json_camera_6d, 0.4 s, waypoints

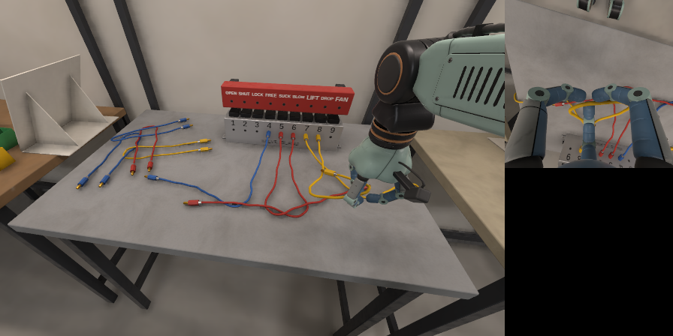R 228 64 428, 7 74 67, -91 -23 35, 11, tips 0 -13 132, 12 7 132, -12 7 133. Base. Camera 1318, 0 -75 -66
{"arm": {"position": [0.228, 0.064, 0.428], "rotation": [-0.410, 0.633, -0.657, -0.909, -0.225, 0.350], "gripper": 0.011, "thumb": [0.000, -0.013, 0.132], "index": [0.012, 0.007, 0.132], "middle": [-0.012, 0.007, 0.133]}, "base": [0.000, 0.000, 0.000]}

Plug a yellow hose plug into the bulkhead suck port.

{"arm": {"position": [0.237, 0.059, 0.418], "rotation": [-0.367, 0.657, -0.659, -0.924, -0.176, 0.338], "gripper": 0.010, "thumb": [0.000, -0.013, 0.132], "index": [0.012, 0.006, 0.132], "middle": [-0.011, 0.006, 0.132]}, "base": [0.000, 0.000, 0.000]}
